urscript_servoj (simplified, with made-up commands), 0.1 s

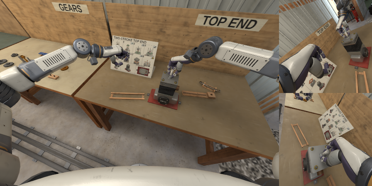R joints 99 54 -100 98 96 -48 13, 591 -190 246, -9 14 -99, 84 54 0, 6, tips 17 32 124, 15 63 125, 6 45 63, -10 43 56, -22 42 51. L joints 81 46 -80 89 122 -34 -42, 639 85 293, 22 -45 -87, -38 78 -50, 10, tips 18 -29 106, 18 -65 108, 6 -44 74, -10 -40 66, -21 -39 59. Torso joints 766. Base. Head 0 50. Camera 126 0 633, 64 0 -77, 0 -100 0
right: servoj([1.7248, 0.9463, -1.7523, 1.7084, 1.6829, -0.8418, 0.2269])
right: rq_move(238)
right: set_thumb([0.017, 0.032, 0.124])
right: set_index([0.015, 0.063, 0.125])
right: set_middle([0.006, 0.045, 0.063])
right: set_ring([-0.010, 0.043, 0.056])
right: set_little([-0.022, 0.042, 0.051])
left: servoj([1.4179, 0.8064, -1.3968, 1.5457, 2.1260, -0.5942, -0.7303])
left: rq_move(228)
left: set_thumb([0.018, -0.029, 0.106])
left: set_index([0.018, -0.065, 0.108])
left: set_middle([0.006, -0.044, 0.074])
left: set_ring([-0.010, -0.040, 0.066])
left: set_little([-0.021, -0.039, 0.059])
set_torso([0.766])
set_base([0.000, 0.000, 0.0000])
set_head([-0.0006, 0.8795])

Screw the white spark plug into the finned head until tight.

right: servoj([1.8129, 0.9403, -1.8584, 1.8284, 1.3623, -0.8600, 0.8287])
right: rq_move(255)
right: set_thumb([0.018, 0.049, 0.119])
right: set_index([0.018, 0.047, 0.119])
left: servoj([1.4153, 0.8056, -1.3969, 1.5443, 2.1260, -0.5929, -0.7326])
left: rq_move(227)
set_torso([0.767])
set_base([0.000, 0.000, -0.0001])
set_head([-0.0023, 0.8794])
